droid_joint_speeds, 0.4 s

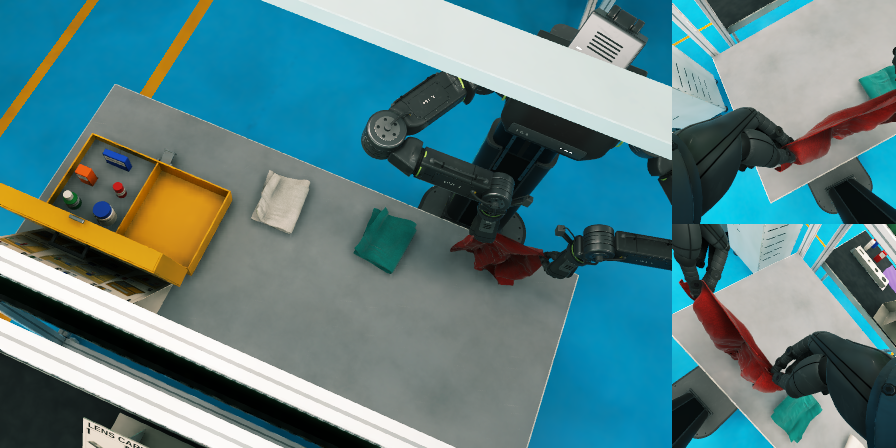R joints 88 35 -98 130 74 -78 87, 339 -41 329, -47 -1 -88, 86 20 -46, 0, tips 16 38 102, 22 45 105, 3 42 103, -8 36 47, -18 35 43. L joints 62 59 -77 135 70 -78 86, 336 127 303, -51 -29 -81, -84 -3 54, 0, tips 12 -36 105, 22 -40 105, 5 -42 107, -9 -36 47, -18 -35 43. Torso joints 916. Base. Camera 1102 -227 1894, -36 -10 -93, -41 91 6

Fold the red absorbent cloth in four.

[0.40, 0.01, -0.11, 0.08, 0.44, 0.16, 0.15, 1.00, 0.000, 0.000, 0.000, 0.000, 0.000, 0.000, 0.000, 0.000, 0.000, 0.000, 0.000, 0.000, 0.000, 0.000, 0.000, 0.76, 0.04, -0.32, 0.18, 0.46, -0.06, 0.10, 0.99, 0.000, 0.000, 0.000, 0.000, 0.000, 0.000, 0.000, 0.000, 0.000, 0.000, 0.000, 0.000, 0.000, 0.000, 0.000, 0.000, 0.000, 0.000, 0.000]
